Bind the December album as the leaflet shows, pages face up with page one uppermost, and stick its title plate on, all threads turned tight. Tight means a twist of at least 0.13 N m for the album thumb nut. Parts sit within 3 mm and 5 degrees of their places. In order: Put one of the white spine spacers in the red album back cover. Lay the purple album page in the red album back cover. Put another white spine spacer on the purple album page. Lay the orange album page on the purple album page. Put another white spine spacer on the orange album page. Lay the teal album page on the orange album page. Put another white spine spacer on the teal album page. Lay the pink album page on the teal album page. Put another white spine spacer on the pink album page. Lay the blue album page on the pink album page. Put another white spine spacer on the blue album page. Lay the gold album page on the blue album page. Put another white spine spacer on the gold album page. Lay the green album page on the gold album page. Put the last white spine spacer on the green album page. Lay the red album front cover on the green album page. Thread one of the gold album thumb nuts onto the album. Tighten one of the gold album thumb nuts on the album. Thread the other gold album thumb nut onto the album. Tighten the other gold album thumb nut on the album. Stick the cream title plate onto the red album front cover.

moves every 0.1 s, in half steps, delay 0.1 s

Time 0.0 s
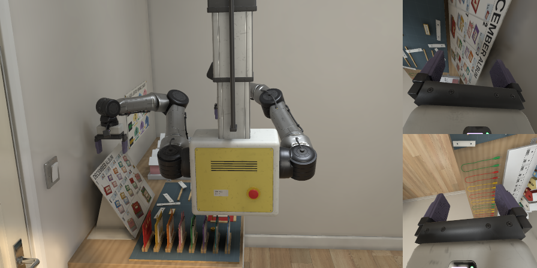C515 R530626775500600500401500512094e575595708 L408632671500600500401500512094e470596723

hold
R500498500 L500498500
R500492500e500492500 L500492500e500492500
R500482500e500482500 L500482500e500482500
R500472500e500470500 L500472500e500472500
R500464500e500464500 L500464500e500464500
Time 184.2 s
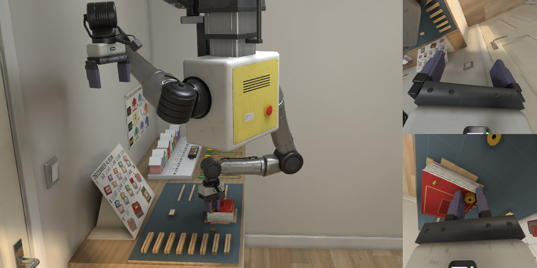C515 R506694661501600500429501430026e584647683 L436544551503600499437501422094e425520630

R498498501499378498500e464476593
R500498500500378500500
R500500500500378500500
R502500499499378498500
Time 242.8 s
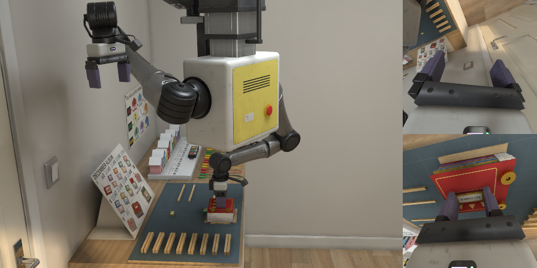C515 R516694675501600504489504401050e588633707 L436544552503600499437501422094e425520630

R500500500
hold
hold
hold
R500496500
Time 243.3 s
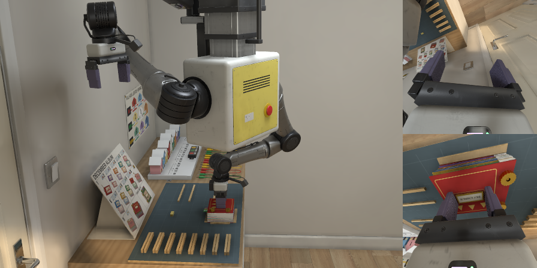C515 R516694675501600504489504401056e588633707 L436544552503600499437501422094e425520630

R500490500500500500460
R500492500500500500460
R500496500500500500460
hold
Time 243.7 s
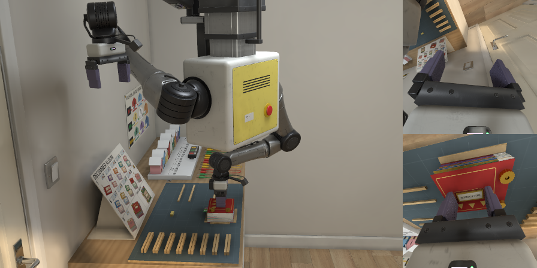C515 R516693675501600504489504401056e588633707 L436544552503600499437501422094e425520630

hold
R500502500500500500460
R500502500500500500461
R499500498
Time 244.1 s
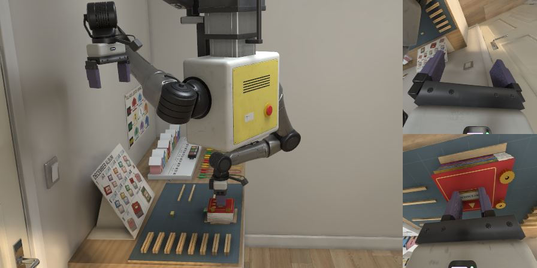C515 R516693675501600504489504401025e588633707 L436544552503600499437501422094e425520630

hold
hold
hold
hold
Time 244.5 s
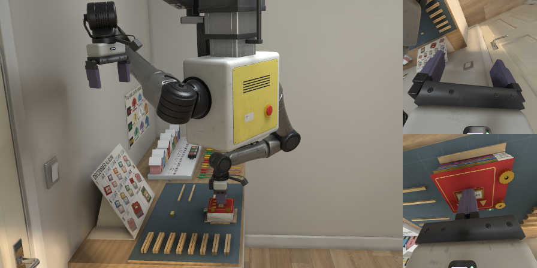C515 R516693675501600504489504401000e588633707 L436544552503600499437501422094e425520630

hold
R500504500
R501508502
R500508500
R500510500
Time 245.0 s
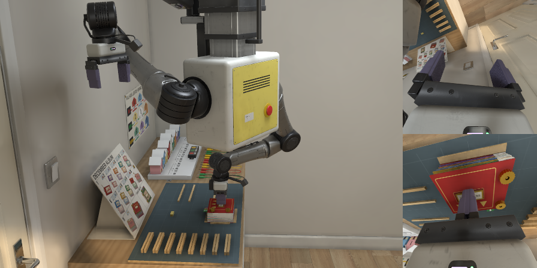C515 R516694675500600504489504401000e588633707 L436544552503600499437501422094e425520630

R500512500
R501514502
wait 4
R500510500
R500506500
R500504500
R500498500
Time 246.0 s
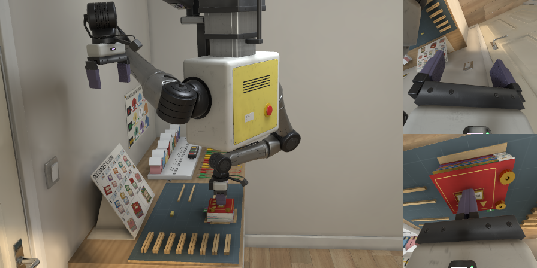C515 R516694675501600504489504401000e588633707 L436544552503600499437501422094e425520630

R502492499
R502482499
R500474500
R499468498
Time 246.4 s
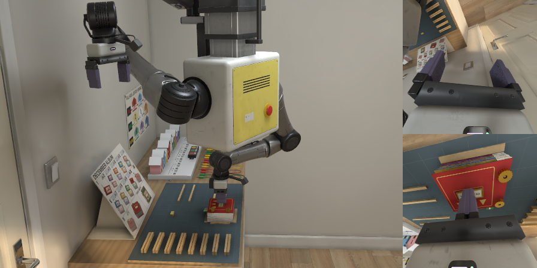C515 R516690675501600504489504401000e589632708 L436544552503600499437501422094e425520630

R499470498
R499478498
R500490500
R500496500
